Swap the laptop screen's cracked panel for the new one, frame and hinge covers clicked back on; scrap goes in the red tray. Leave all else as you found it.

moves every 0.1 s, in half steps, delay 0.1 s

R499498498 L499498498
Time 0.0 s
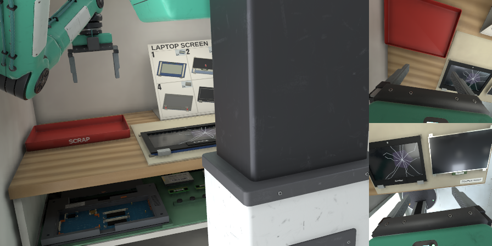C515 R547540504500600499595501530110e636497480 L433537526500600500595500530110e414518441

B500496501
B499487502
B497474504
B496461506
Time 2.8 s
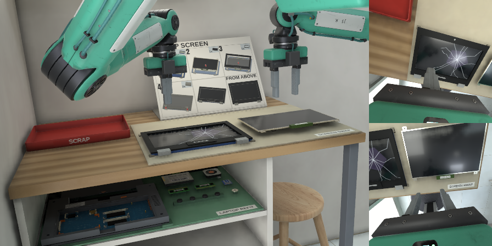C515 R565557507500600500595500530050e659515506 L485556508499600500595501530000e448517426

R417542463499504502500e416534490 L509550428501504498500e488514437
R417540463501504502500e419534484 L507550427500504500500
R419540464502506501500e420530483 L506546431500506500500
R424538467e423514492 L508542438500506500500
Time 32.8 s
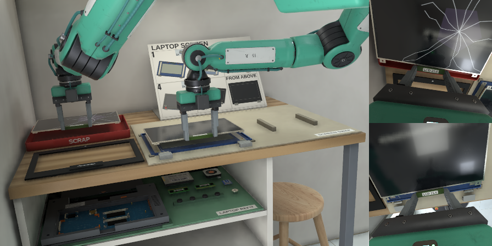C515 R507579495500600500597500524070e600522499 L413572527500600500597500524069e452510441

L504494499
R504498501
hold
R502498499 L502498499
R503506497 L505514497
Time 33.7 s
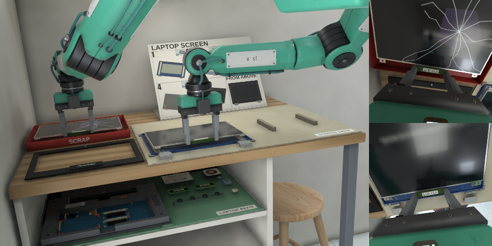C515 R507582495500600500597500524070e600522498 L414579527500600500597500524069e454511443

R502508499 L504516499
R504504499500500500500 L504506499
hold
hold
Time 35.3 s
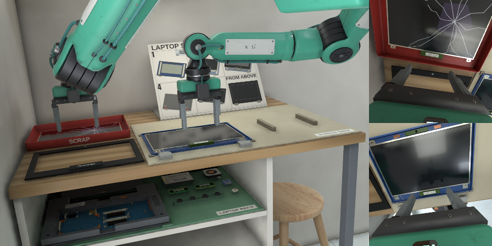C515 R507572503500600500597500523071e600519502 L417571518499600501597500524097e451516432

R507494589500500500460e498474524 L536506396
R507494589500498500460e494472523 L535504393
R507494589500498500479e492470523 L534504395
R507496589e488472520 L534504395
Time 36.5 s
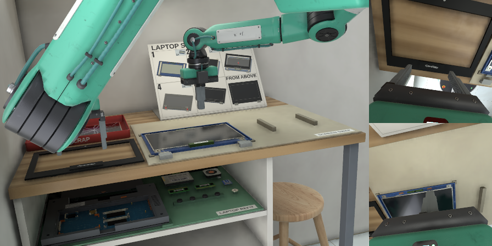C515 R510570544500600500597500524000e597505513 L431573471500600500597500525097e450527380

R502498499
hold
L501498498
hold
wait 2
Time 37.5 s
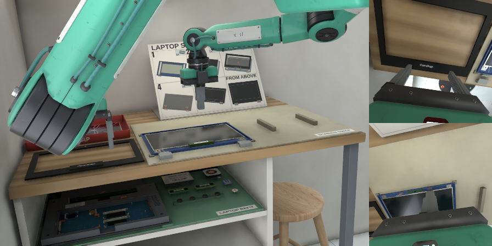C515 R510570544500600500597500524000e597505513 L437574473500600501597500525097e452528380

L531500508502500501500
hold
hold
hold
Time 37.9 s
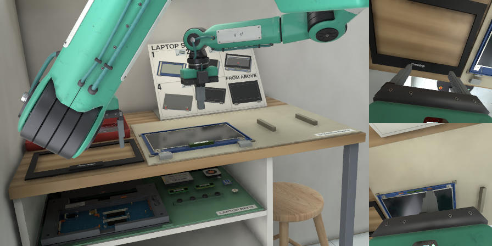C515 R510570544500600500597500524000e597505513 L442574474499600502597500526097e454530381

L486496492
L466496487498500499500
L458496487
L461496490498498499500
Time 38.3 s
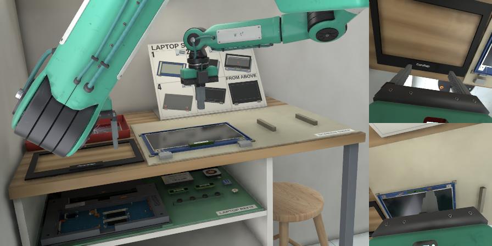C515 R510570544500600500597500524000e597505513 L437574473500600501597500526097e453529380

L477496492
L495496497500500500500
hold
hold
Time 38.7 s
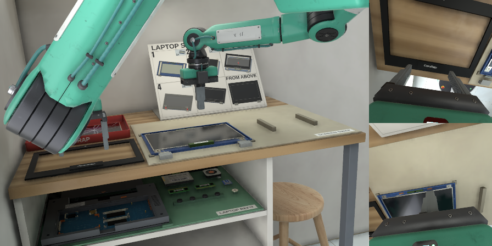C515 R510570544500600500597500524000e597505513 L432574472500600501596500526097e451527380

L502512499
L502528499
L502534499
L502532499
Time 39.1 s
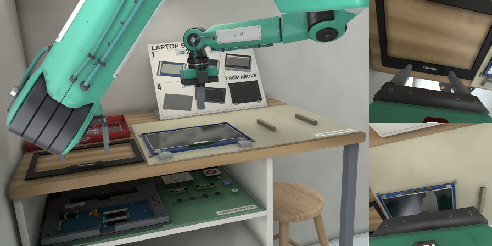C515 R510570544500600500597500524000e597505513 L432578472500600500596500526097e452528380

L502524499
L502516501
hold
hold
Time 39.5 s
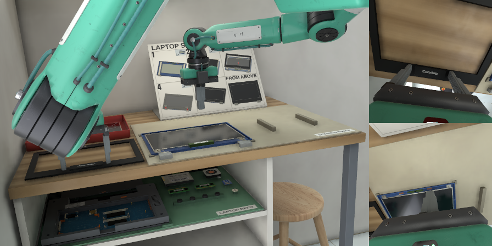C515 R510570544500600500597500524000e597505513 L432583472500600501597500526097e453529380

L501498498500500500460
L501498498500500500460
L502498499500500500460
L502498499502500501490
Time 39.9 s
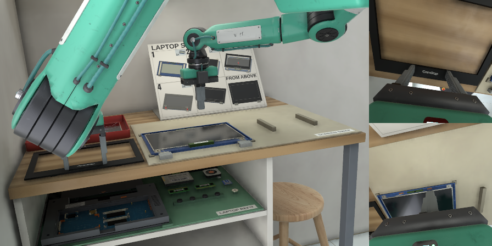C515 R510570544500600500597500524000e597505513 L432583472500600500597500526081e453529380

L502498499502500501490
L502498499500500500490
hold
hold
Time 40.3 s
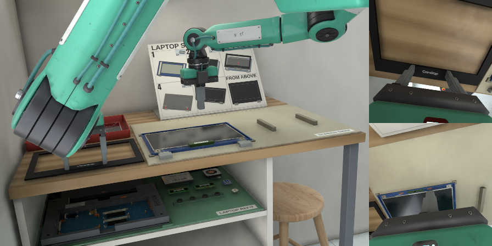C515 R510570544500600500597500524000e597505513 L432583472500600501597500526081e453529380

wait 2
L502480499
L508460500
L528452510
L555456519
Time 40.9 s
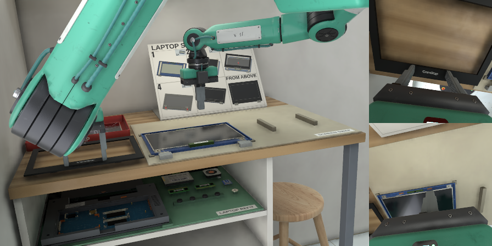C515 R510570544500600500597500524000e597505513 L433579472500600501597500526081e452528380

L580472526
L593488531
L597496532
L597496532500502500500
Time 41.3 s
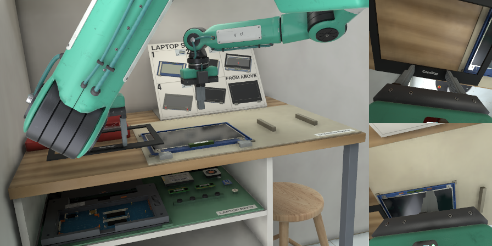C515 R510570544500600500597500524000e597505513 L448573477500600501597500526081e456532384

L597496532
L597496532
L597496530
L595496532
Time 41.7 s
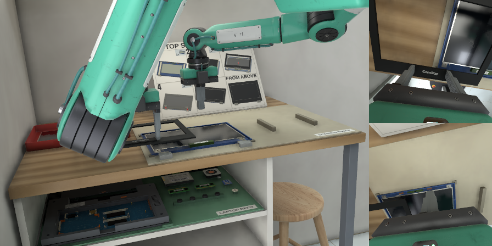C515 R510570544500600500597500524000e597505513 L469573484500600500597500525081e465537393

L595496532
L597498532
L595496532502502499500
L588496528
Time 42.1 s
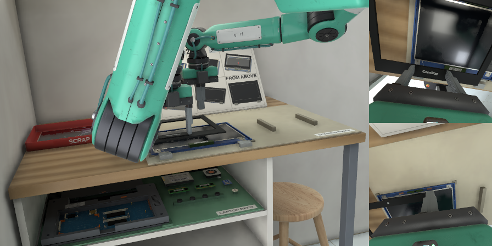C515 R510570544500600500597500524000e597505513 L489573492500600500597500526081e475541402

L571496521
L552496516500500500500
L527498509
hold
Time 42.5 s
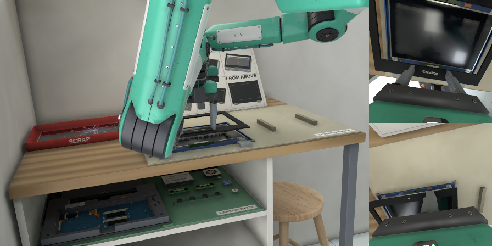C515 R510570544500600500597500524000e597505513 L505572497500600501597500525081e483543409

hold
hold
hold
hold
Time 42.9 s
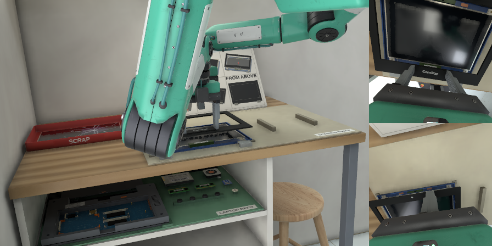C515 R510570544500600500597500524000e597505513 L506573497500600501597500525081e484543410

L501518498
R501500498 L501536498
R492508492 L501534498
R484518483 L501522498
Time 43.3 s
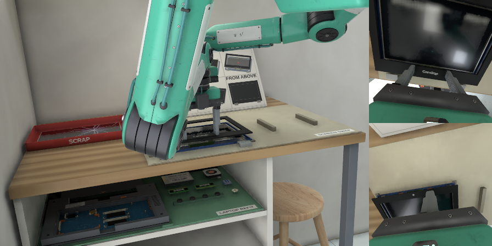C515 R509571544500600500597500524000e597505513 L506578497500600500597500525081e484544409

R475532477 L501516498499500502500
R473542476 L502512499
R481538485 L502506499500500500500
R494532492
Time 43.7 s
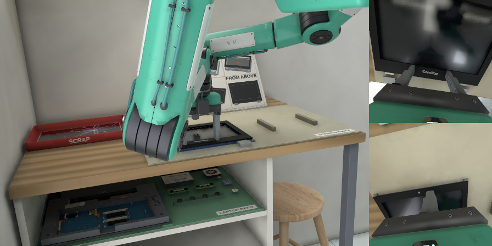C515 R504578540500600500597500524000e591506509 L506581497500600500597500525081e485544408

R502522499
R502514499
R502506501
hold
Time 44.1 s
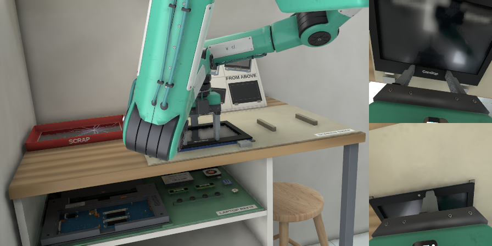C515 R504582540500600500597500524000e589507507 L506581497500600500597500525081e485544408

hold
R502510499 L502510499
R502516499 L501514498
R502520501 L502518499
R502524501 L502522499
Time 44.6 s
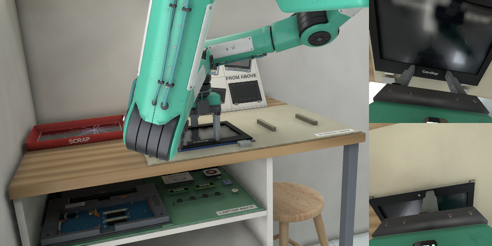C515 R504583539500600500597500524000e588507507 L506581497500600500597500525081e485544408

R502526501
R502524501 L502520499
R502514501 L502512499
R502504499 L502504499
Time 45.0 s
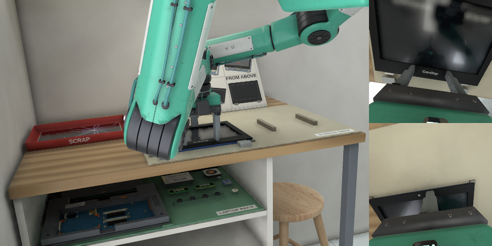C515 R504583540500600500597500524000e587507507 L506581497500600501597500525081e485544408

R502502499 L502502499
hold
hold
L501502498500500500516
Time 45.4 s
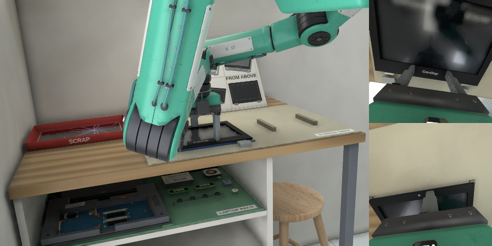C515 R504583540500600500597500524000e588507507 L506581497500600500597500525081e485544408

hold
hold
hold
R506494500 L501494498
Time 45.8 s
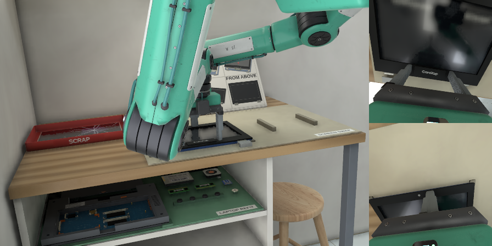C515 R504583540500600500597500524000e588507507 L506581497500600500597500525097e485544408

R513480499e515504504 L501478498
R534468497e544508514 L489464487
R566468493e577516521 L470462467
R585474484 L453472450499500502460
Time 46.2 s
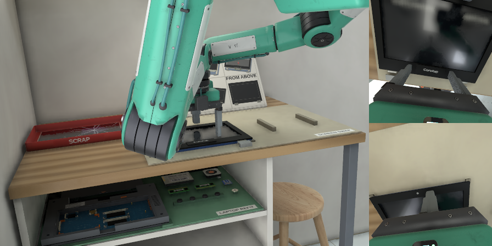C515 R507579539500600500597500524000e594508509 L504577496500600500597500525097e484544408

R589480468499500502500 L444484439500500500460
R576484450500500500540 L436490437500500500460
R555490426500500500540 L438494438498500499476
R537494410498500499538e546528483 L448496447
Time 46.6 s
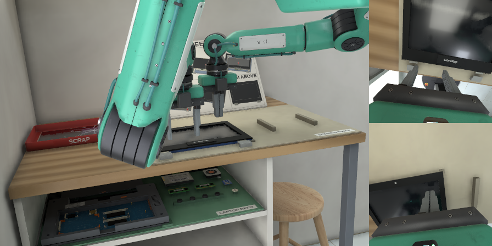C515 R524575533499600500597501524012e615513512 L492573484500600501597500525056e475542395

R530498404e533530476 L461496460
R527500406e525528476 L475496477
R525500405e523526477 L490498489
R525498405e519524476
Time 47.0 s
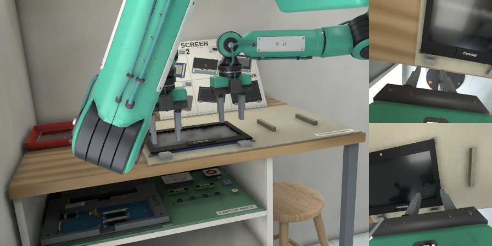C515 R531574513499600500597501524050e624519508 L483572476500600500597500525050e470539386

R525498407e515524475
R521500421
R516500440
R510498463
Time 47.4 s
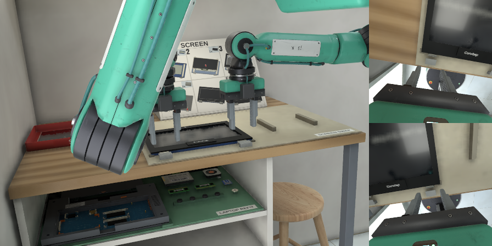C515 R536574493499600499597501524050e628524503 L483572475500600500597500525050e469539386

R505498483
R502500494500500500500
hold
hold
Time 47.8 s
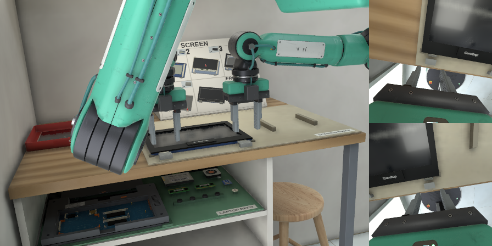C515 R537574488499600499597501524050e629525502 L483572475500600500597500525050e469539386

hold
R502514501 L500514500
R500530500 L499530502
R500538500 L499538502
R500536500500498500500e497510487 L500538500
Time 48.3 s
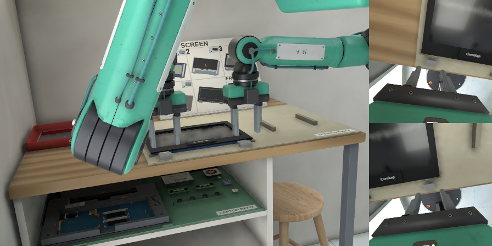C515 R537577489500600499597501524050e629526501 L483575476500600500597500525050e470540385

R500528500 L501530498
R501518498500500500500 L501518498
R502510499 L502506499
hold
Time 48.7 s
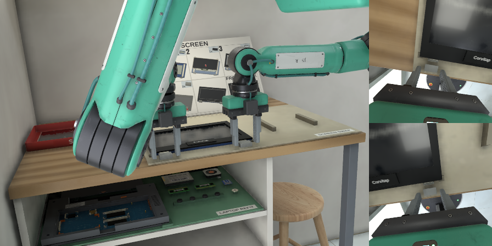C515 R537584489500600499597500525050e629527499 L482582476500600500597500525050e471540384

hold
R502498499500500500460 L501498498502500501460
R502498499500500500460 L501498498502500501460
R502498499500500500460 L502498499500500500460
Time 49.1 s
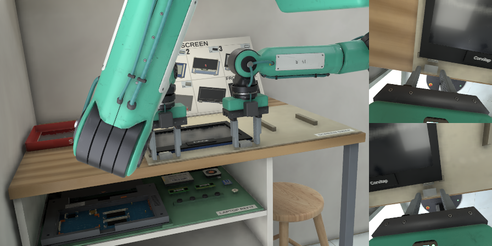C515 R537584489500600499597500525049e629528499 L482582476500600500597500525047e471540384

R502498499500500500467 L502498501500500500490
L502498501500500500490
L501498498499500502490
hold
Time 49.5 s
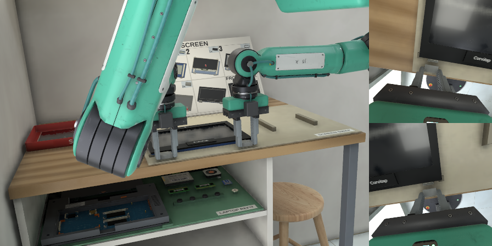C515 R537584489500600499597500525033e629528499 L483582476500600500597500525033e471540384

hold
hold
hold
R499486502 L501486502
R500476508 L500474506
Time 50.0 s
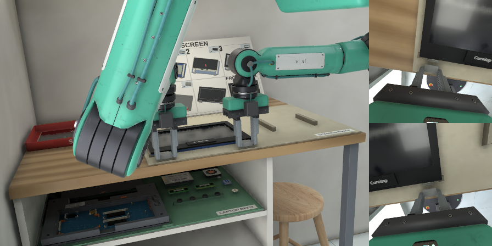C515 R537584489500600499597500525033e629528499 L482582476499600500597501525033e471540384

R497480520 L497480520
R496492530 L495492528
R496500524 L498500522
R499506510 L500506508
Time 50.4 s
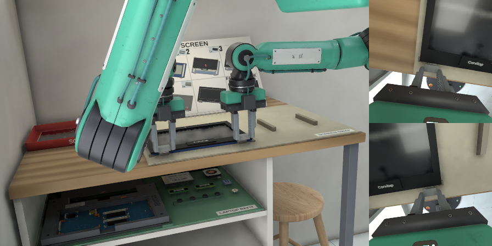C515 R536581494500600499597500525033e628526501 L481579480499600500597501525033e470540389

R502508501502500501500 L502508501
R502508499 L502508499
R500508500 L502508501
R499508502 L499506502
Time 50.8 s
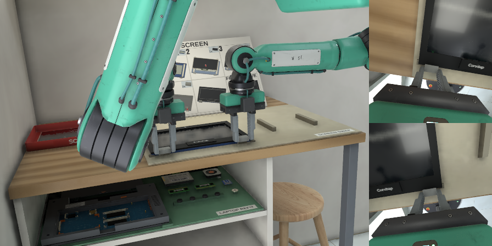C515 R536582494500600500597500525033e628525502 L481581481499600500597501525033e471540389

R501508502 L499506504
R502506501 L500504500
L502504501
hold
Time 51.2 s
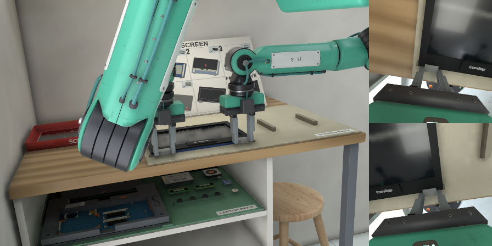C515 R535584495500600500597500525033e628525501 L481582482499600500597501525033e471540390

hold
R502510501 L500510500
R502516501 L500516500
R502522501 L500522500
R502524501 L500524500
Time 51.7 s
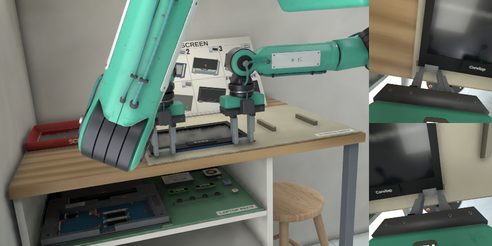C515 R535584495500600500597500525033e627525501 L481582482499600500597501525033e471540390

L500524500
hold
R502514501e505510491 L500512500
R502504501 L500502500
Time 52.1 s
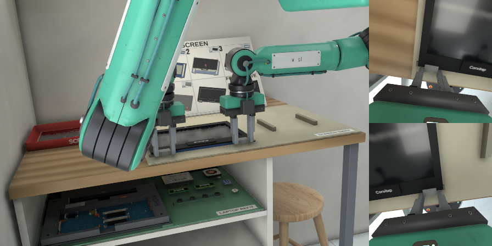C515 R535584495500600500597500525033e627525501 L481582482499600501597501525033e471540390

R502502501 L500500500
hold
hold
R502502501500500500517 L500500500500500500517
hold
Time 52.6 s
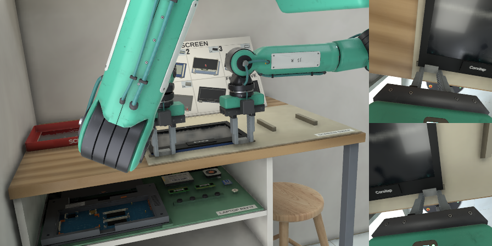C515 R535584495500600500597500525033e628526501 L481582482499600500597501525033e471540390

hold
hold
hold
hold
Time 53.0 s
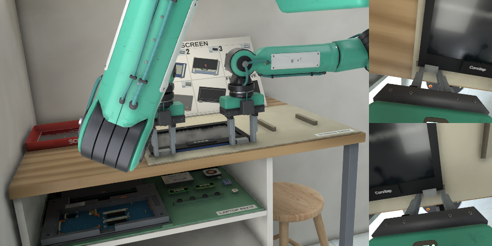C515 R535584495500600499597500525050e628526501 L481582482499600500597501525033e471540390

hold
hold
R502488501 L502488499
R502470499 L502470499
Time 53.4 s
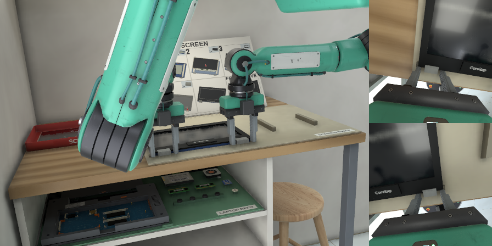C515 R535584495500600499597500525050e628526501 L481582482499600500597501525050e471540390

R503448497 L501448496
R506428491 L501428490
R509426488 L500426484
R510440486e501474527 L500442484e468482502
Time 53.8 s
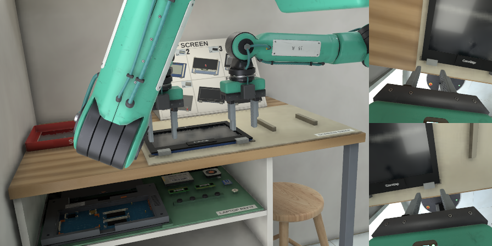C515 R536572494500600500597500525050e628524504 L481570481499600500597501525050e469539391

R509462488e501474525 L502464486e464480503
Re500486515 L500484494
R503498497500500500500 L501496498
hold
